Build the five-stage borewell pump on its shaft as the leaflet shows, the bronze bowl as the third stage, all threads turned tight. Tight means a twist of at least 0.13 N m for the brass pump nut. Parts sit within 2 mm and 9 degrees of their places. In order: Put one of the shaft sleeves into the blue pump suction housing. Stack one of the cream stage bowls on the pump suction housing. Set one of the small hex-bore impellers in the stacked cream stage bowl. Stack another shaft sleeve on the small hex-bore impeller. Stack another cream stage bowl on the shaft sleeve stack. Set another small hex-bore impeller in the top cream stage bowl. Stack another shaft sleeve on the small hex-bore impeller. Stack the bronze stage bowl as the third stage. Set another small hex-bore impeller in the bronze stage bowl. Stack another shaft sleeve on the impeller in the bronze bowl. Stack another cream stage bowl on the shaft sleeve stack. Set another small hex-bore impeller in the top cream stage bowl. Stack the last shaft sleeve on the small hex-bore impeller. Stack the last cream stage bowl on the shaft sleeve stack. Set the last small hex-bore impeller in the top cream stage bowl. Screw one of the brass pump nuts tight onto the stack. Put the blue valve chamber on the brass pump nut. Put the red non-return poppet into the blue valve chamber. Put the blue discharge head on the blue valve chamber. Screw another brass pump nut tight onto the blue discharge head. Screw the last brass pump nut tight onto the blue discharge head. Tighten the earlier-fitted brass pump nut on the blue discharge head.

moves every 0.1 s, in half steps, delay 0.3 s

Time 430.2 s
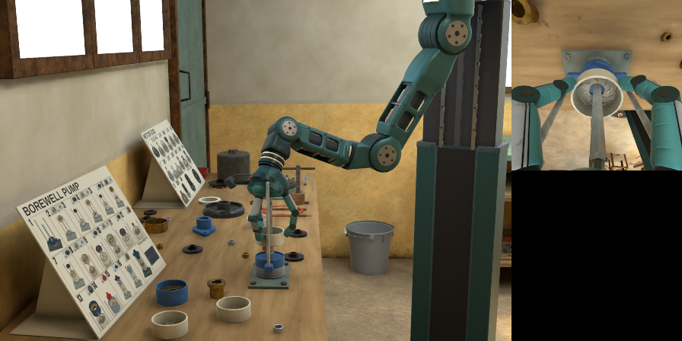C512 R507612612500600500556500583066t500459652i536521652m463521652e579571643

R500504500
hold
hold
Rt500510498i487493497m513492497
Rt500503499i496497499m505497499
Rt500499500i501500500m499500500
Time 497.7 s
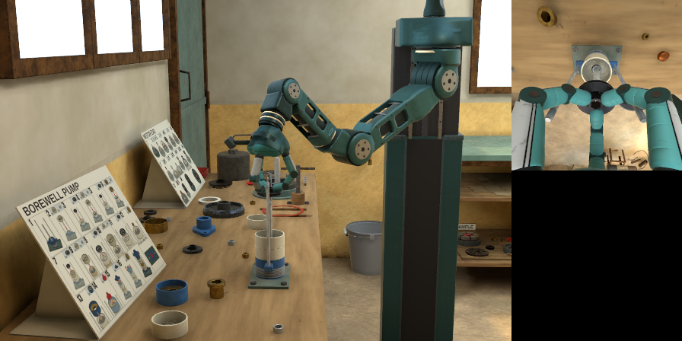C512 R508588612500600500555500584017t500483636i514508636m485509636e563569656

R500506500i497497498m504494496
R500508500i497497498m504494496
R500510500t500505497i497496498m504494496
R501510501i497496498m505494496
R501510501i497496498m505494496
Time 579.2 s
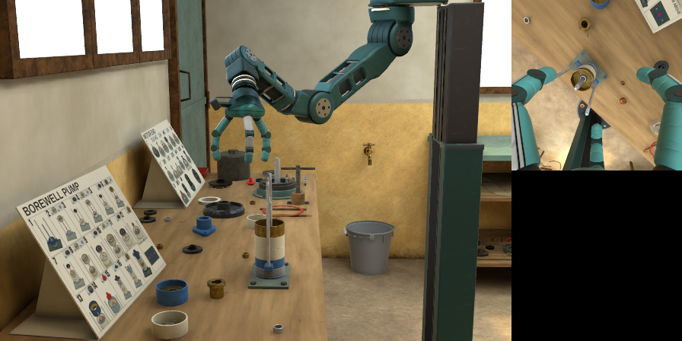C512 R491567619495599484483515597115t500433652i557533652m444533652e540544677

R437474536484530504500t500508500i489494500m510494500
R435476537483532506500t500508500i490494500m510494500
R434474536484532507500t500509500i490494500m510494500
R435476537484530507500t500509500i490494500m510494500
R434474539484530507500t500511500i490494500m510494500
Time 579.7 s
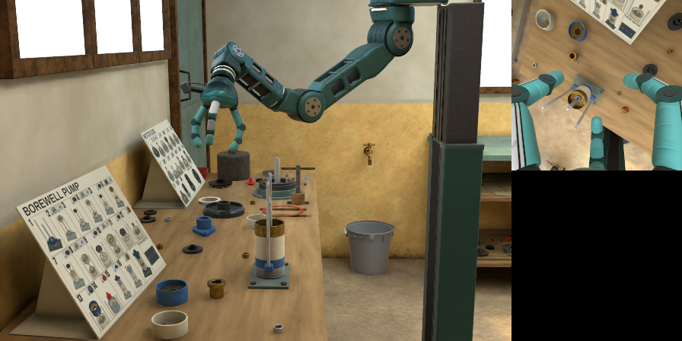C512 R473559629485595472511530595085t500443652i541524652m458524652e534544686

R432476540484532507500t500512500i490494500m511494500
R432474540484532507500t500512500i495497500m509495500
R434474541484532507500t500512500i496497500m505497500
R434474541486530509500t500512500i497498500m503498500
R434474541486530509500t500501500i496498499m504498499
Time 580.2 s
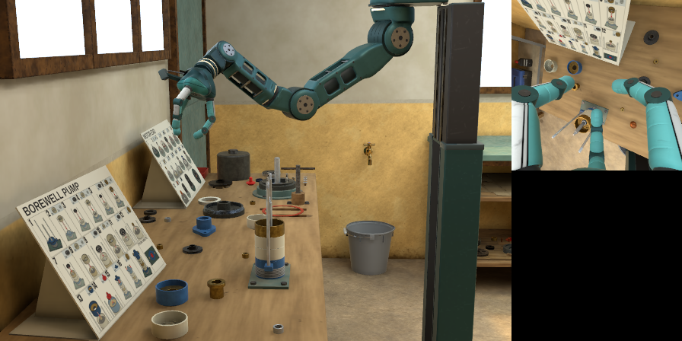C512 R454552639470589465536545582052t500459652i527516653m473516653e531543693

R434474544485532510500t500507497i487492495m512493495
R434474544485532510500t500503500i499499500m501500500
R432474546485530510500t500507499i495497498m505497498
R432472546486530511500t500512496i489494494m511493494
R434474547486532511500t500500501i504502502m496503502
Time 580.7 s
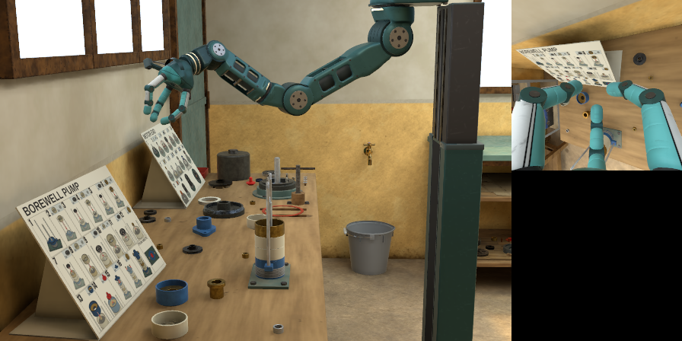C512 R435545651453581464553558561031t500471651i518511650m482510650e527540698

R434474547486532511500m493504503
R435474546487530510500i510506505
R445478541489526509500t500498501
R456482533492520509500
R476490519494512506500
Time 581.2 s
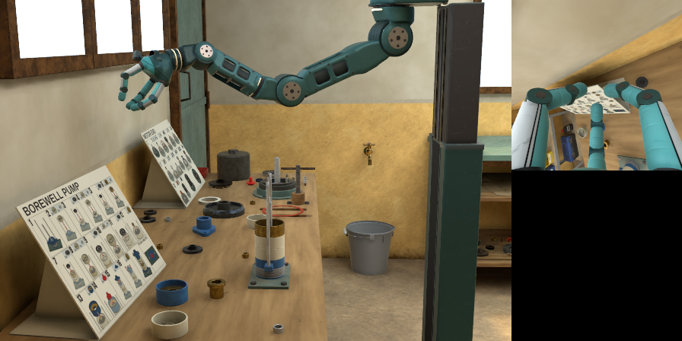C512 R416537664436571469562571535030t500475652i520511652m481511652e523534701

R493496504
hold
hold
hold
hold
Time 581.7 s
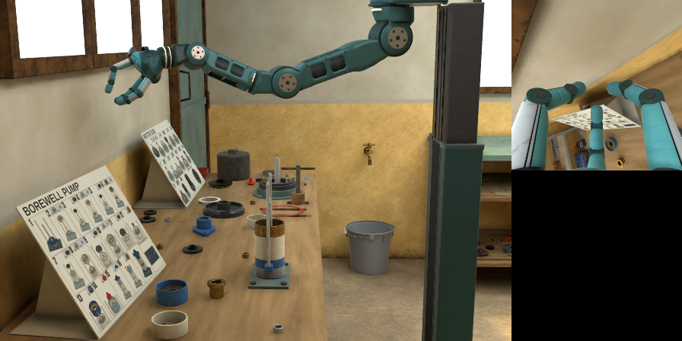C512 R408534670430566473562575523035t500474652i522513653m478513652e521529702

R500504500
R500510500e500512500
R500518500e500522500
R500524500e500528500
R500530500e500532500
R500538500e501538501
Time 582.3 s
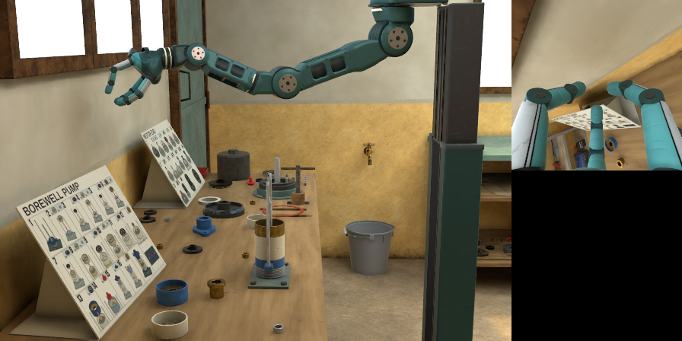C512 R408535670430566473562575523035t500474652i522513653m478513652e521530702

R500546500e501544501
R500550500e501548501
R500556500e503550500
R500552500e501548501
R500544500e500544500
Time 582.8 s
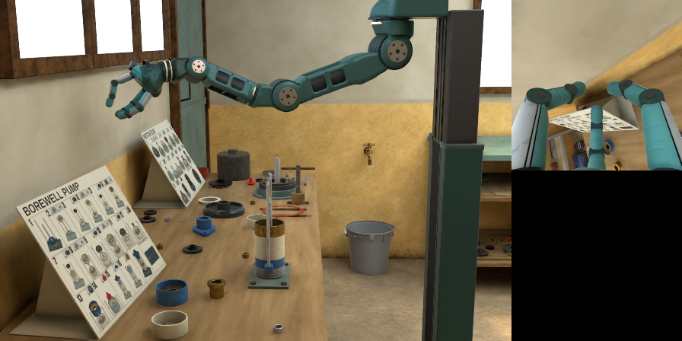C512 R408545670430566473562575523035t500474652i522513653m478513652e521539702

R501542501e500544500
R501542501e500544500
R500544500e500544500
R500544500e500544500
R500544500e500542500
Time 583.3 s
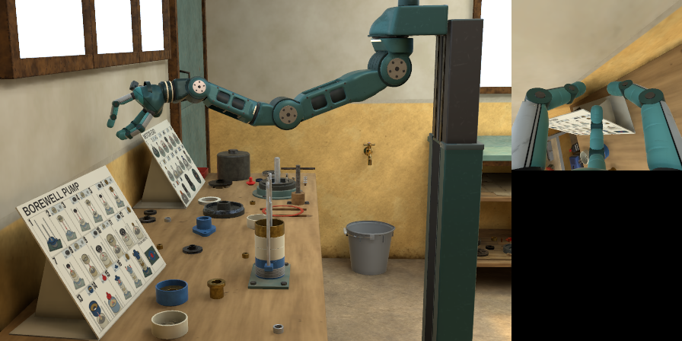C512 R408559670430566473562575523035t500474652i522513653m478513652e521552702

R500540500e500540500
R500538500e500540500
R500540500e500542500
R500544500e500544500
R500544500e500544500
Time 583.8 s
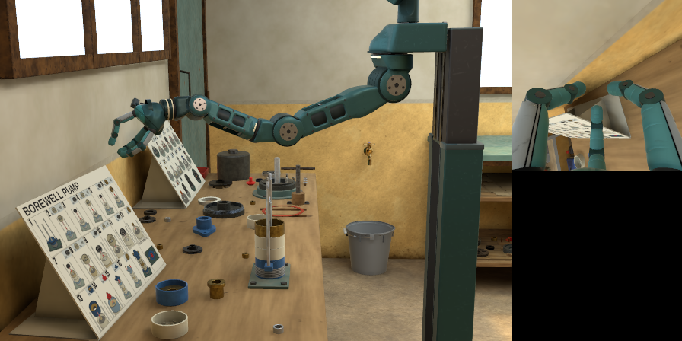C512 R408571670430566473562575523035t500474652i522513653m478513652e521564702

R500542500e500544500
R500544500e500544500
R500544500e500544500
R500544500e500544500
R500544500e500544500
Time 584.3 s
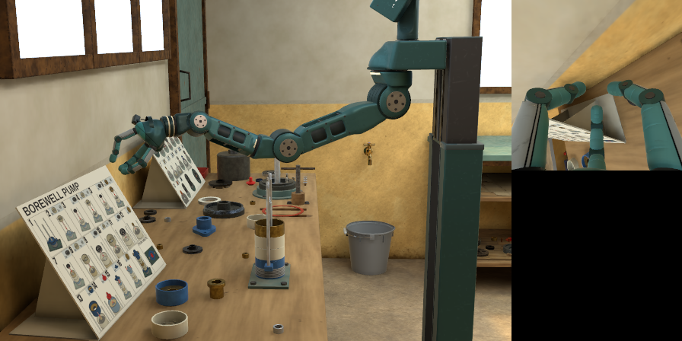C512 R408582670430566473562575523035t500474652i522513653m478513652e521576702

R500542500e500544500
R500544500e500544500
R500542500e500544500
R500546500e500546500
R500544500e500544500
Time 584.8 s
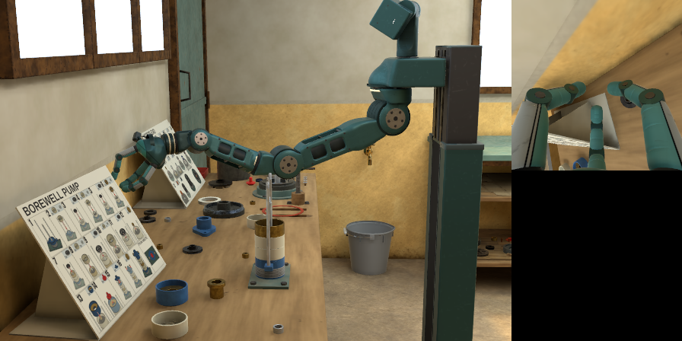C512 R408595670430566473562575523035t500474652i522513653m478513652e521588702

R500544500e500544500
R500542500e500544500
R500544500e500544500
R500540500e500544500
R500536500e500542500
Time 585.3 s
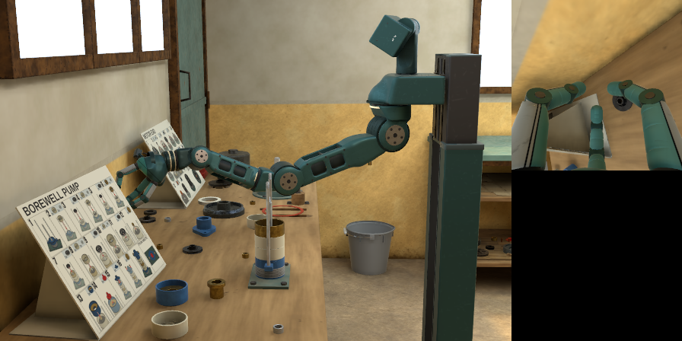C512 R408607670430566473562575523035t500474652i522513653m478513652e521601702

R500528500e500536500
R500522500e500526500
R500514500e499514501
R501508501
hold
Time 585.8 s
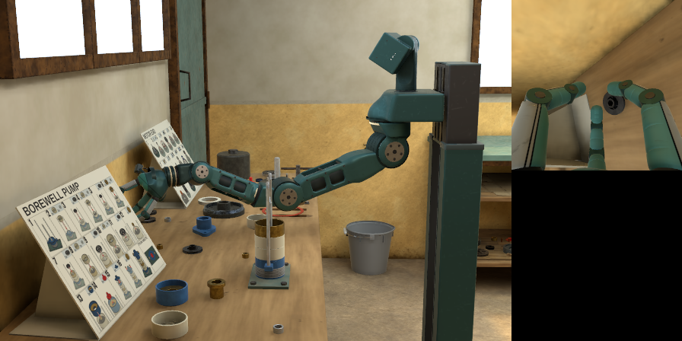C512 R408618670430566473562575523035t500474652i522513653m478513652e521612702

R500502500
hold
hold
R501504496
R506516480
R508532463
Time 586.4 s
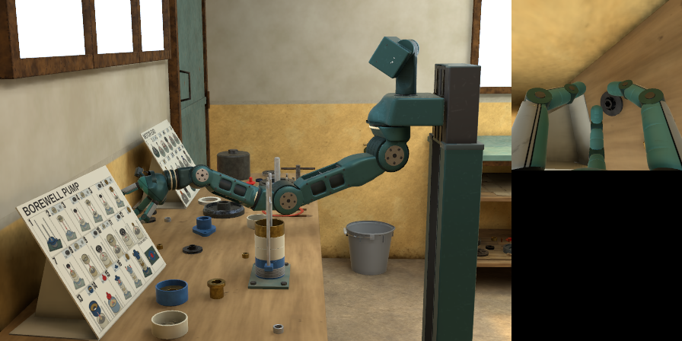C512 R408619670430566473562575523035t500474652i522513653m478513652e521614702

R505544458
R500550466
R497544480
R496536493
R494528497
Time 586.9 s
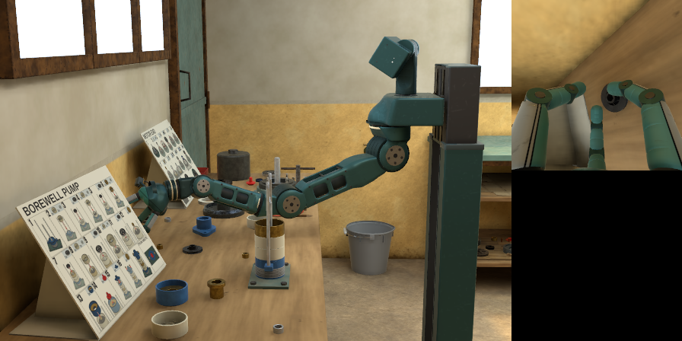C512 R409627662430566473562575523035t500474652i522513653m478513652e522616698

R496520499
R497510500
hold
hold
R500506500t500503500i498499500m502499500
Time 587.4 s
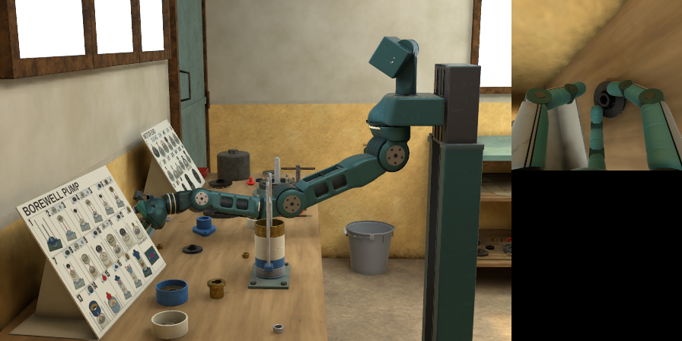C512 R407634660430566473562575523035t500474652i522513652m478513652e522615697

R501508499t500508500i493496500m507496500
Rt500505500i498499500m502499500
Rt500504498i495497498m505497498
Rt500505497i491495496m509495496
Rt500508496i488493494m513493494
Rm512493494
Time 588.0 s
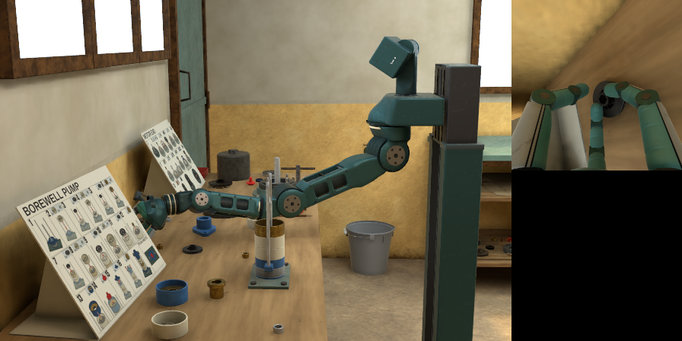C512 R408635660430566473562575523024t500480652i517510652m482510652e522615697

hold
hold
hold
hold
hold
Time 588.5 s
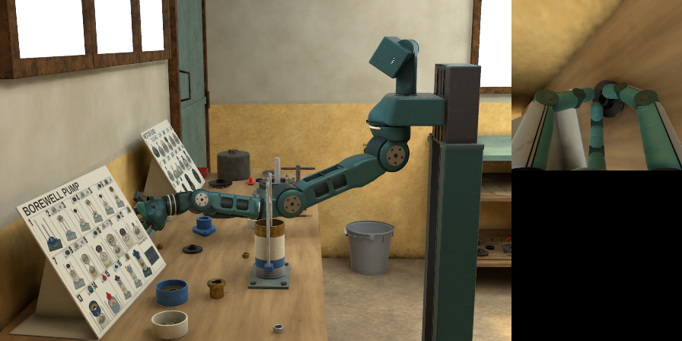C512 R408635660430566473562575523016t500487648i516509651m484509651e523615697

R500496500
R500482500e500482500
R499464501e500462500
R500452500e500454500
R500460500t500502500i494496497m505497498e500460500
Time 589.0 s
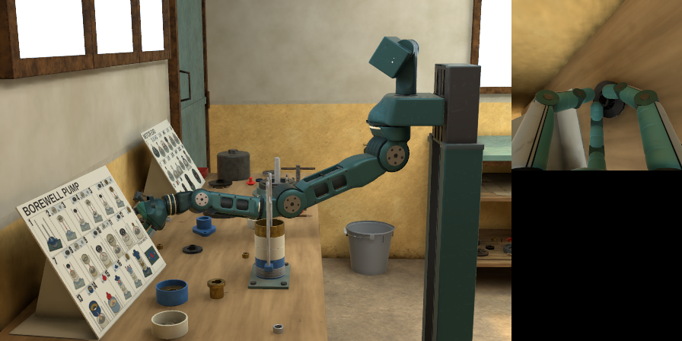C512 R408635660430566473562575523015t500488648i516509651m485509651e523615697

R500476500i496498499e500474500
R500492500t500496504i505503505m494503506
Rt500496504i506503505
Rt500497502i503501502m497502502
Rt500498502i503502502m498501502
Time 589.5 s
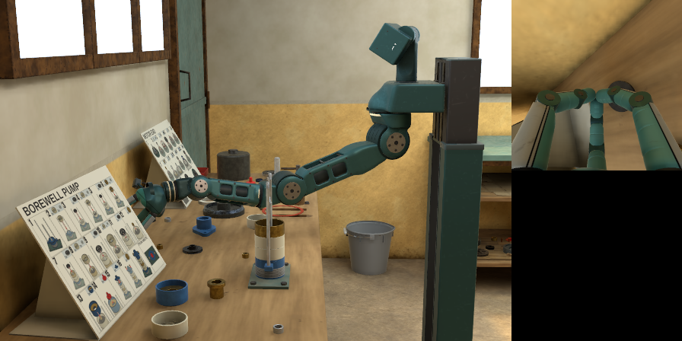C512 R408626660430566473562575523001t500489648i507504647m493504647e522605697

Rt500501500i499499500m502499500
R500494508499498504500t500501500i499499500m502499500
R502480527496494510500t500498500i502501500m498501500
R503472542493490516500t500491501i509505501m491505501
R503468545493488518500t500489501i512507501m488507501
R503472537493490516500t500491500m490506501
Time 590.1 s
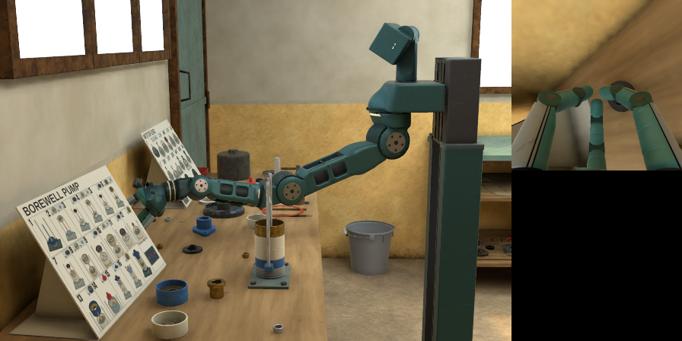C512 R408625661429565473561576523010t500485652i511506651m490506652e523606698

hold
R500496503
hold
R500500500
R501502501
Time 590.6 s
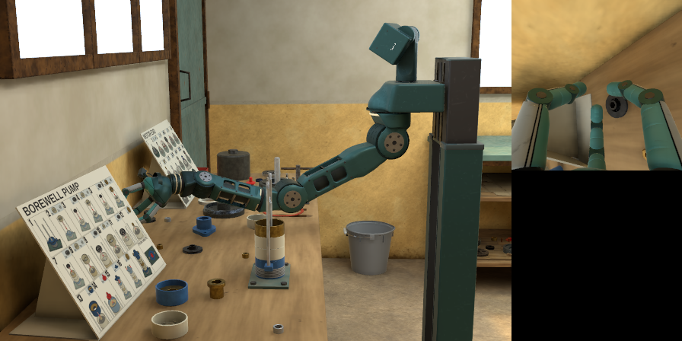C512 R408618670424554464549584523034t500474652i522513652m478512653e524614706

R500508500e501510501
R500514500e500514500
R500512500e500512500
R500504500
hold
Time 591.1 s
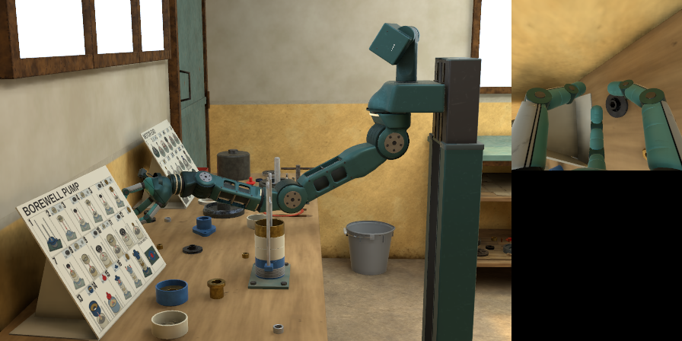C512 R408619670424554464549584523036t500474652i523513652m478513653e524614706

hold
R506516480
R508532463
R505544460
R500546472
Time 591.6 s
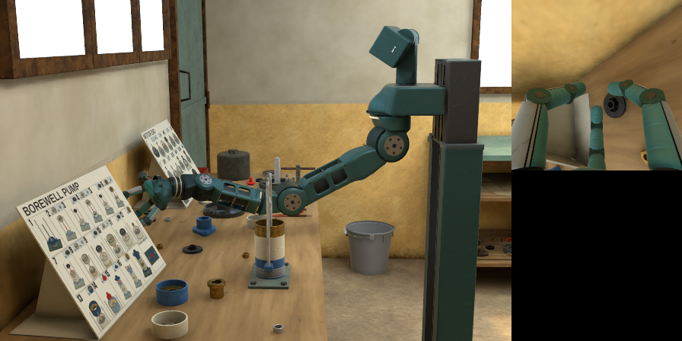C512 R408620669424554464549584523036t500474652i523513652m478513653e524616706

R497542483
R494532494
R493524499
R493518499
hold
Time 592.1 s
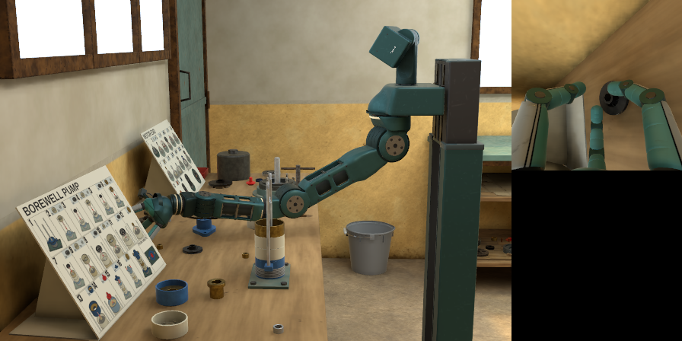C512 R409632661425555464549584523036t500474652i523513652m478513653e526616701

R500508500
hold
hold
Rt500502500i499499501m502499500
R500510500t500508500i494496501m507496500
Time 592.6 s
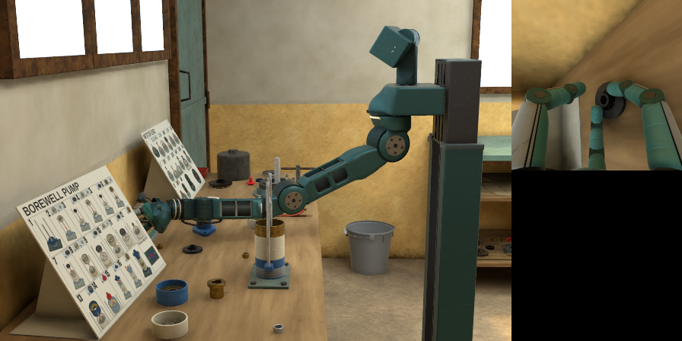C512 R408634661424554464549584523035t500474652i522513652m478513652e524614701

Rt500507500i495497500m505497500
Rt500504499i496498498m505497498
R500506500500500500500t500505497i493496496m508495496
Rt500508496i489494494m512493494
Rm511494494
Rt500505498i489494495m512493494
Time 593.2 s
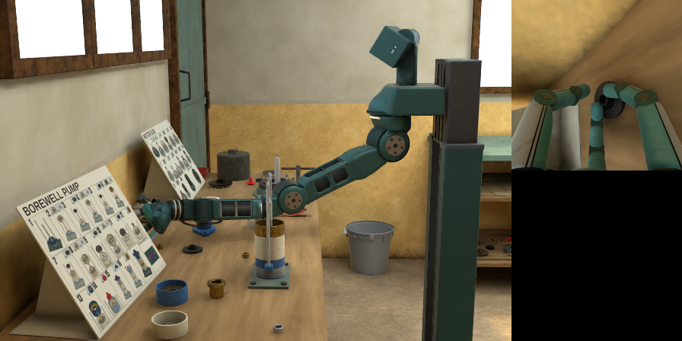C512 R408635661424554464549584523022t500481652i517510652m483510652e524613701

hold
hold
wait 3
R500498500
R500494500
R500486500
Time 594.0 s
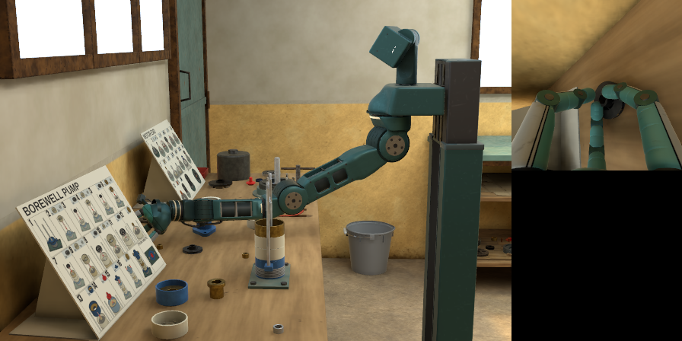C512 R408635661424554464549584523014t500489648i515509651m485509651e524614701

R500482500
R500488500
hold
hold
hold
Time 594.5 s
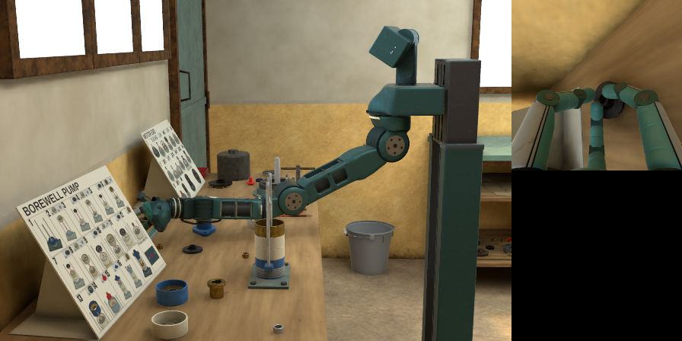C512 R408633661424554464549584523014t500489648i516509651m485508651e524614701

R500496500
R500488500e500490500
R500480500e500478500
R500472500e500470500
R501464501e501466501
R501456501e501462501
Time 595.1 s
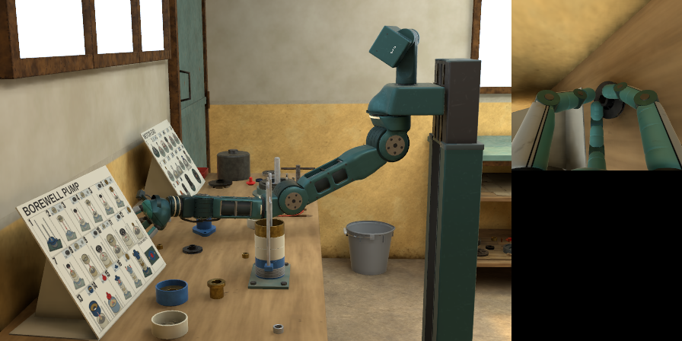C512 R408632661424554464549584523014t500489648i516509651m485508651e524613701

R501450501e500460500
R500450500e500458500
R500454500e500458500
R500458500e500460500
R500460500e500462500
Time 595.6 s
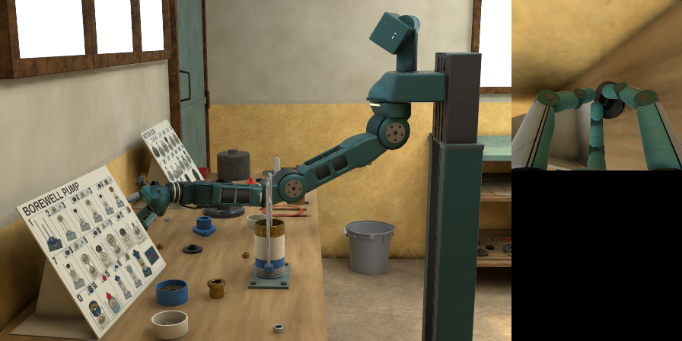C512 R408621661424554464549584523014t500489648i516509651m485508651e524603701

R501462499e500462500
R500460500e500460500
R500460500e500460500
R500462500e500462500
R500464500e500462500
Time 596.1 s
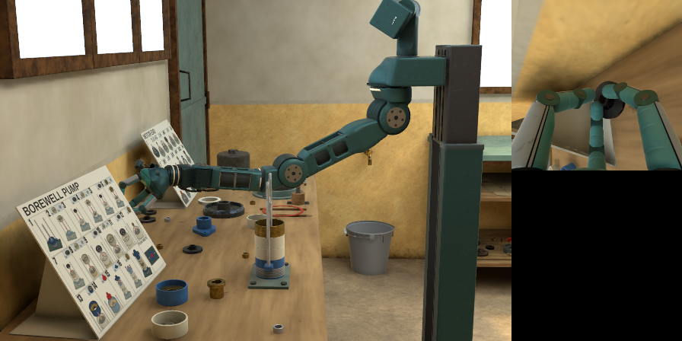C512 R408609661424554464549584523014t500489648i516509651m485508651e524592701

R500462500e500462500
R500462500e500462500
R501462501e500464500
R501460501e501462501
R500460500e500458500
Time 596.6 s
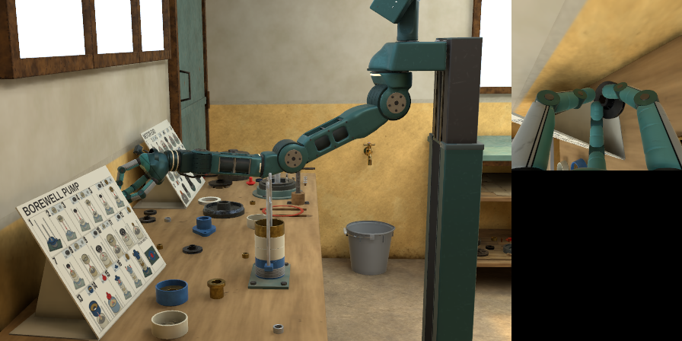C512 R408598661424554464549584523014t500489648i516509651m485508651e524581701

R500460500e500458500
R500458500e500460500
R500460500e500460500
R500462500e500460500
R500462500e500460500
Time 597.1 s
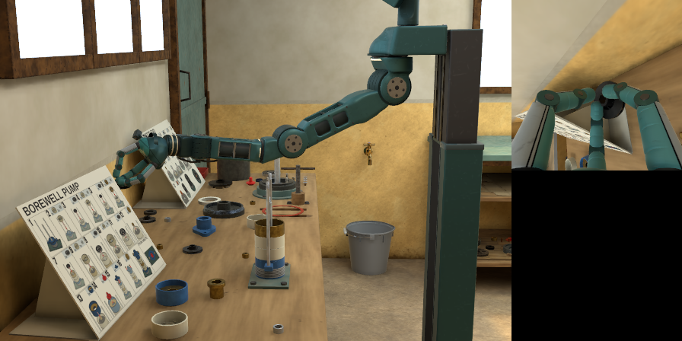C512 R408587661424554464549584523014t500489648i516509651m485508651e524570701

R500460500e500462500
R500460500e500462500
R500462500e500462500
R500462500e500462500
R500462500e500462500
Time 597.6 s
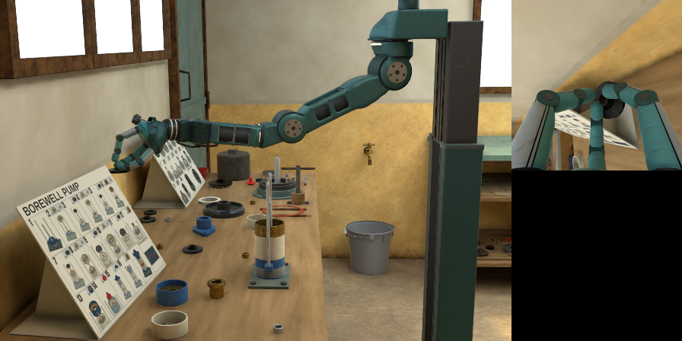C512 R408576661424554464549584523014t500489648i516509651m485508651e524560701

R500464500e500462500
R501468501e500464500
R501476501e500464500
R500486500e500476500
hold
